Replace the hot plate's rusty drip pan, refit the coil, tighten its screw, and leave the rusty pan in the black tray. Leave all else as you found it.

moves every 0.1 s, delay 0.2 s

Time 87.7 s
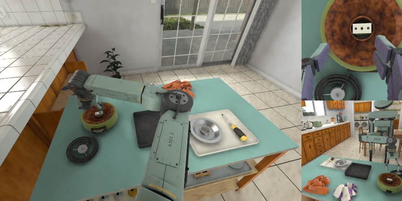C540 R423625386481590538595508530072e520575331 E478540

R501502507
R500501500501499500500
R500501499501500500500
hold
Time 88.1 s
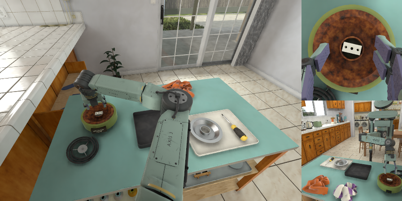C540 R424626391480588542591500542072e520575331 E478540

R500500500
R500503500
R500514501
R500525501
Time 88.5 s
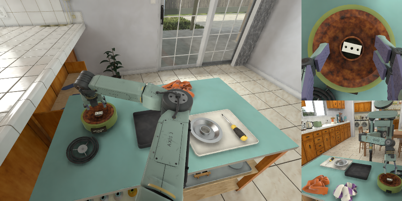C540 R424626391480588543591500542072e520575331 E478540

R500528500
R500524499
R500520500
R500517500
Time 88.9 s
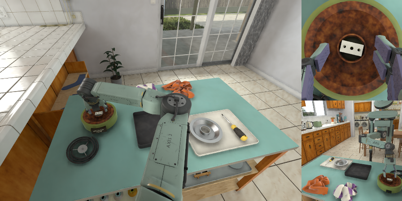C540 R424636391481588543591500542072e520580331 E478540

R500510500
R500503500
hold
R500500500500500500460
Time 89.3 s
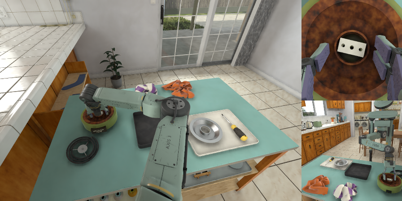C540 R424641391480588543591500542072e520582331 E478540

R500500500500500500460
R500500500500500500460
R500500500500500500460
R500500500500500500460
R500500500500500500490
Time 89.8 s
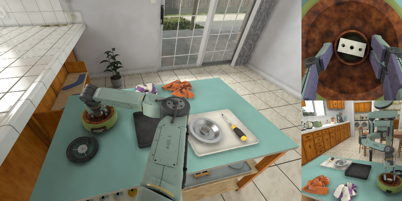C540 R424641391480588543591500542054e520582331 E478540

R500500500500500500490
R500500500500500500490
hold
hold
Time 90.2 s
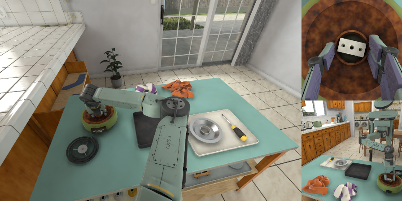C540 R424641391481588543591500542054e520582331 E478540

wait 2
R500490500
R501480500
R504475499500501500500
R510478498499502500500
R527484496499505500500
